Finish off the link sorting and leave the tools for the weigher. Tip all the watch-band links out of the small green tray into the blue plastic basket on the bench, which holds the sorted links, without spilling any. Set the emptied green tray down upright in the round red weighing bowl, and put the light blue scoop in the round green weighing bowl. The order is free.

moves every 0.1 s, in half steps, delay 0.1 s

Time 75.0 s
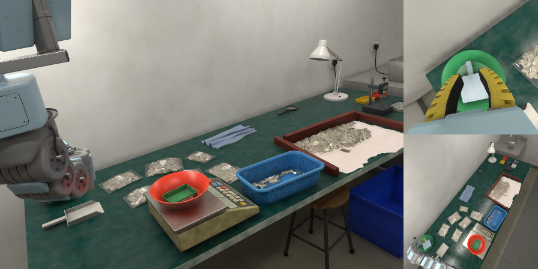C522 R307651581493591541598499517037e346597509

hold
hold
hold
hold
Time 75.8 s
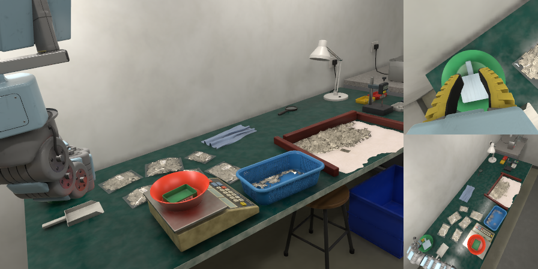C522 R307651581493591541598499517037e346597509

hold
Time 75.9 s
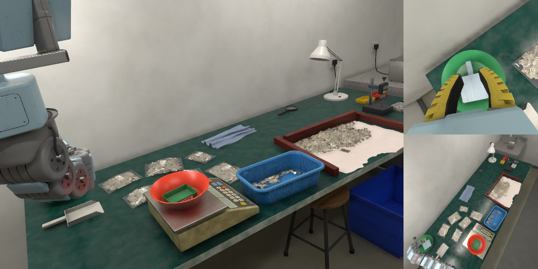C522 R307651581493591541598499517037e346597509

hold
hold
hold
hold
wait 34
done
